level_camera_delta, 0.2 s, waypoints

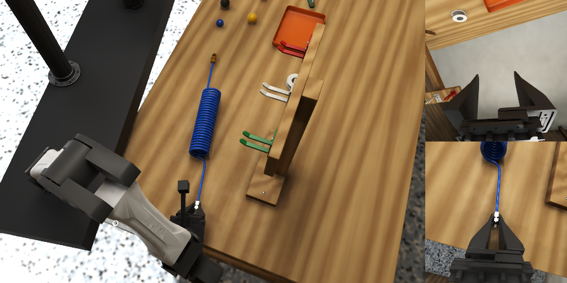R -54 874 265, 14 80 58, 99 -6 -16, 15. L 117 667 811, 87 25 -42, 46 -14 87, 75. Camera 890, -1 89 45, 100 2 0

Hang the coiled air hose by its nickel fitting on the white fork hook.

R500500500500500500495
